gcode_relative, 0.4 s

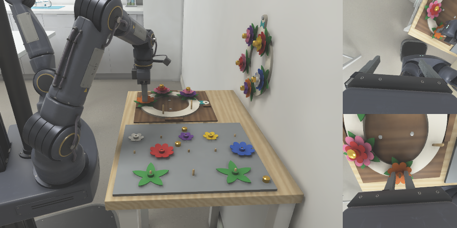R 388 58 42, 0 0 -100, -31 -95 0, 23. L 299 279 251, 0 0 -100, 0 -100 0, 110. Base. Camera 127 -875 473, 33 82 -47, 93 -37 1

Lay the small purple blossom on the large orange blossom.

T1 G91 G1 X0.2 Y-0.3 Z10.2
